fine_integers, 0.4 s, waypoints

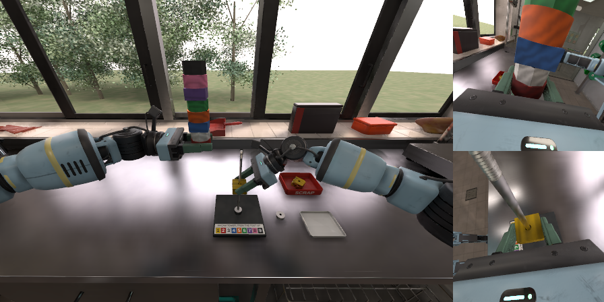R 553 -43 156, 1 75 -66, 100 -1 0, 47. L 548 51 322, 6 -100 0, -100 -6 0, 51. Base. Camera 170 0 512, 86 0 -50, 0 -100 0
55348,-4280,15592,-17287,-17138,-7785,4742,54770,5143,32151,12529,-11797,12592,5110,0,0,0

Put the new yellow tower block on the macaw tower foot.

55394,-4371,7248,-17308,-17135,-7804,3044,54755,5144,32183,12514,-11800,12586,4155,1,1,0
